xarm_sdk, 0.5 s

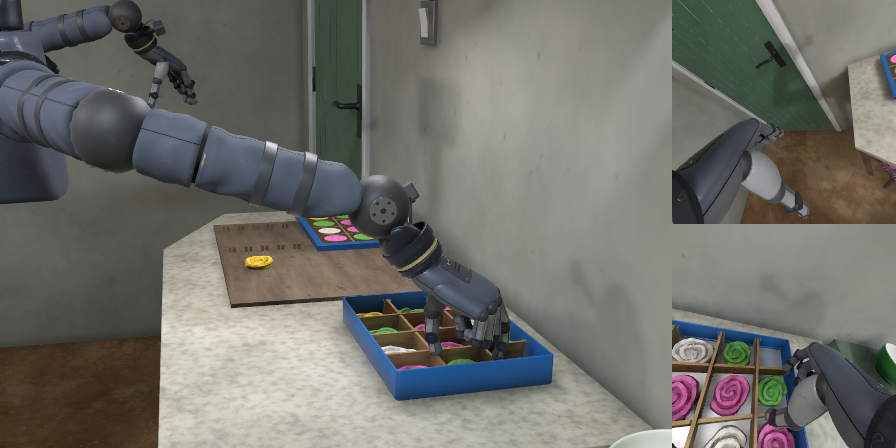R 595 -627 46, 10 16 -98, 85 -52 0, 41, tips 15 8 124, 15 85 125, 6 44 73, -10 41 64, -22 39 56. L 380 480 265, 0 0 -100, -88 -48 0, 96, tips 15 12 123, 21 -106 124, 4 -106 125, -13 -107 122, -28 -104 102. Base. Camera 148 -1454 436, 31 92 -24, 95 -32 0
right.set_servo_cartesian([594.6, -627.4, 46.0, 179.8, -11.2, 58.6])
right.set_gripper_position(362)
right.move_thumb(15.2, 8.3, 124.4)
right.move_index(15.4, 84.7, 125.5)
right.move_middle(6.4, 43.5, 73.3)
right.move_ring(-9.6, 40.7, 63.8)
right.move_little(-21.9, 39.5, 56.2)
left.set_servo_cartesian([379.9, 479.8, 265.2, 179.8, -0.2, -61.4])
left.set_gripper_position(850)
left.move_thumb(15.1, 12.0, 123.1)
left.move_index(21.1, -105.7, 124.2)
left.move_middle(4.0, -106.2, 125.3)
left.move_ring(-12.5, -106.9, 121.5)
left.move_little(-28.1, -104.4, 102.2)
base.move(0.0, 0.0, 0.0)

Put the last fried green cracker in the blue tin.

right.set_servo_cartesian([594.2, -625.1, 60.9, 179.9, -11.2, 58.6])
right.set_gripper_position(368)
right.move_thumb(15.4, 8.6, 124.5)
right.move_index(14.4, 86.8, 125.5)
right.move_middle(6.5, 43.6, 74.3)
right.move_ring(-9.6, 40.5, 66.4)
right.move_little(-20.8, 39.3, 59.3)
left.set_servo_cartesian([380.2, 479.5, 265.3, 179.8, -0.1, -61.4])
